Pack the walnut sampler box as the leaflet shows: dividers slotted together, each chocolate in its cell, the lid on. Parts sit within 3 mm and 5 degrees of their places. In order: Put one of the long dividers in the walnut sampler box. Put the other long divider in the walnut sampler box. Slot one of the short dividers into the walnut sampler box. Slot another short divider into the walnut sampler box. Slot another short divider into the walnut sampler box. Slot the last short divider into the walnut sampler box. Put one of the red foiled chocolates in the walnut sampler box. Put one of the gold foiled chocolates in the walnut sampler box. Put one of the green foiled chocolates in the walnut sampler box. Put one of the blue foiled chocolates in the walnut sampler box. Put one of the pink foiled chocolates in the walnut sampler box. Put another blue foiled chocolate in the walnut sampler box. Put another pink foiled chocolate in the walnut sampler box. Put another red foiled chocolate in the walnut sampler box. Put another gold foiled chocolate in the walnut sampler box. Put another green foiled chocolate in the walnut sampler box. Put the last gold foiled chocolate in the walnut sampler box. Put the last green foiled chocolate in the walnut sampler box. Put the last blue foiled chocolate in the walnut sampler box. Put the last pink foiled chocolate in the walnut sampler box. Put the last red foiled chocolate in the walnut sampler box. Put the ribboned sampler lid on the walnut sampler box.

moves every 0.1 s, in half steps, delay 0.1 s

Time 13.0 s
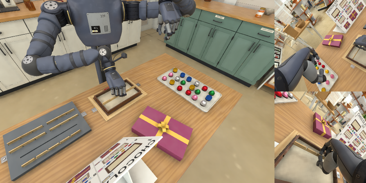C546 R485622365504599485558486420000t517538606i519552608m506544567r490541560l478541554e389586375 L533559400500600500467500594022t516479606i517427608m506456574r490460566l478461560e578545475

R500502500500504500500
hold
Rt502502500i501497498r500501499
R500502500
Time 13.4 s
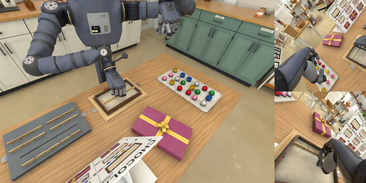C546 R485623365503599485556486418000t517538606i519552608m506544567r490541560l478541554e390587375 L533559400500600500467500594022t516479606i517427608m506456574r490460566l478461560e578545475

hold
hold
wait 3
R502500500
R504502502502498500500
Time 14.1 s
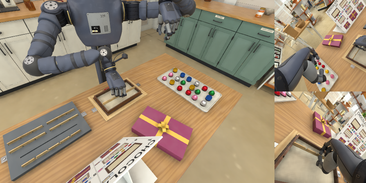C546 R485623365503599485556486418000t518538607i520552608m506544567r490542559l478541554e390587375 L533559400500600500467500594022t516479606i517427608m506456574r490460566l478461560e578545475

R502504502
R500504500502500498500
R498504500502502498500
R498504502
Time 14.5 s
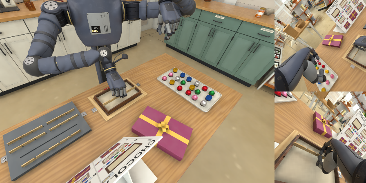C546 R485624365504599487556487419000t518538607i520552608m506544567r490542559l478541554e390588375 L533559400500600500467500594022t516479606i517427608m506456574r490460566l478461560e578545475

R498504502500502500500
R498504502500502498500
R500506500502502498500
R500506498502500498500
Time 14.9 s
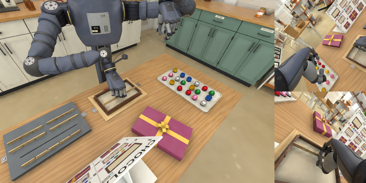C546 R485625366505599487555486418000t518538607i520552608m506544567r490542559l478541554e390588376 L533559400500600500467500594022t516479606i517427608m506456574r490460566l478461560e578545475

hold
hold
hold
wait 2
R500502500506498502500
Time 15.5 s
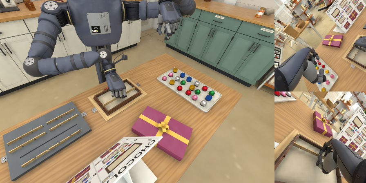C546 R485625366505599488555487418000t518537607i520552608m506544567r490542559l478541554e389589376 L533559400500600500467500594022t516479606i517427608m506456574r490460566l478461560e578545475

R500506500510496504500
R500508500512494504500
R500508500510494504500t500502499
R500504498506496504500t500501500i500499500
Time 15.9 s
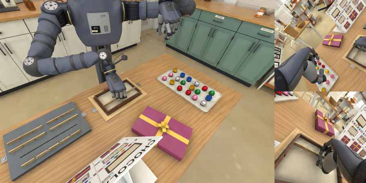C546 R485626366504600494558493419000t518537607i520552608m506544567r490542559l478541554e389589376 L533559400500600500467500594022t516479606i517427608m506456574r490460566l478461560e578545475

Rt500499500i500501500
Rt500498500i500502500
Rt500496500i500504500
Ri500503500
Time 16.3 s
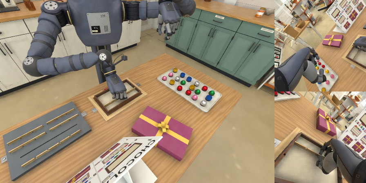C546 R485627366502600496559496419000t518536607i520553608m506544567r490542559l478541554e389588376 L533559400500600500467500594022t516479606i517427608m506456574r490460566l478461560e578545475

R500500500t500499500i499504500m500500502r500500501l500499501
R500496500t500502500m500500504r500498503
R500484500m500500505r500498504l500500503
R498466498t500500499i500502500m500500502e500478492
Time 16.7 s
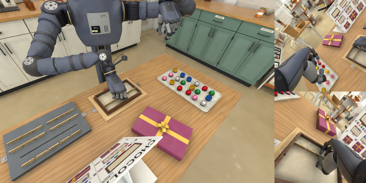C546 R485627366502600497559496419002t518534607i519558608m506544569r490541560l478540554e389588376 L533559400500600500467500594022t516479606i517427608m506456574r490460566l478461560e578545475

R490450490i500501500m500500502r500500502l500500503e494468488
R480442476m500500502r500500502
R460452452502498500500m500500503r500500502
R441464431r500500502l501500501
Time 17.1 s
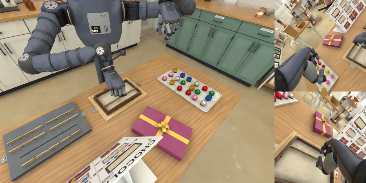C546 R483617363502600496559496419002t518534606i519559608m506544572r490540564l478540558e388583374 L533560400500600500467500594022t516479606i517427608m506456574r490460566l478461560e578545475

R429482417502498502500
R425494415502496502500
R425500415l500499501e432484511
R427500415500496500500e440480511
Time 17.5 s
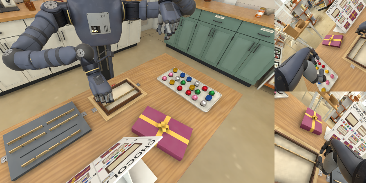C546 R469613347501600498561498421002t518534606i519559608m506544574r490540566l479540559e374578374 L533559400500600500467500594022t516479606i517427608m506456574r490460566l478461560e578545475

R427498415500496500500
R425500415502496500500
R425500415
R427500415500498500500
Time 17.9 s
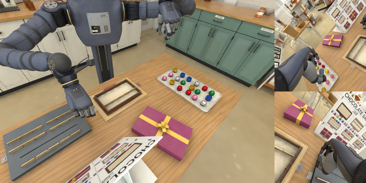C546 R454613329501600499563499423002t518534606i519559608m506544574r490540566l478539559e363575376 L533559400500600500467500594022t516479606i517427608m506456574r490460566l478461560e578545475

R427500415500496502500
R427502415
R431512419500498500500
R439526431500496500500
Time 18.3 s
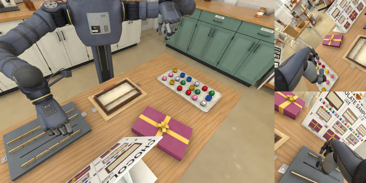C546 R438613310500600500565500424002t518534606i519559608m506544574r490540566l478539559e359574377 L533559400500600500467500594022t516479606i517427608m506456574r490460566l478461560e578545475

R460536452
R478536474
R492524492
hold
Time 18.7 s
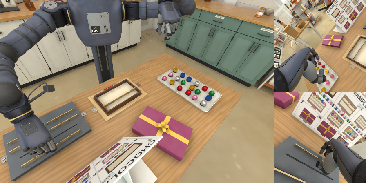C546 R429619300500600500567500425002t518534606i519559608m506544574r490540566l478539559e360576377 L533559400500600500467500594022t516479606i517427608m506456574r490460566l478461560e578545475

hold
hold
hold
R500514500
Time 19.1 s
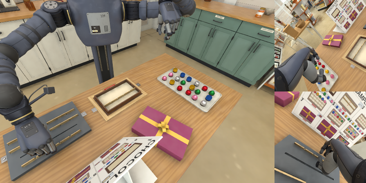C546 R428620299500600500566500425002t518534606i519559608m506544574r490540566l478539559e360576378 L533559400500600500467500594022t516479606i517427608m506456574r490460566l478461560e578545475

R500526502e500504500
R502530502
R500522500
R500514502
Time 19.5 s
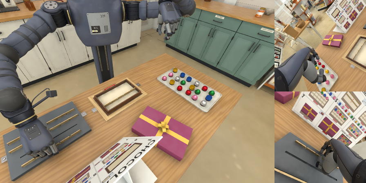C546 R429625299500600500566500425002t518534606i519559608m506544574r490540566l478539559e360577378 L533559400500600500467500594022t516479606i517427608m506456574r490460566l478461560e578545475

hold
R500500500
Rt500504501i500496500
Ri500495500
Ri500495500
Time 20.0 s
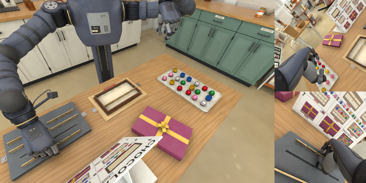C546 R428626300500600500566500425001t518535606i519558608m506544574r490540566l478539559e360578378 L533559400500600500467500594022t516479606i517427608m506456574r490460566l478461560e578545475

Rt500502500i501495500
Rt500502500
Rt500499499i500499499
Rt500502498i500498498m500500498r500501499l501500499
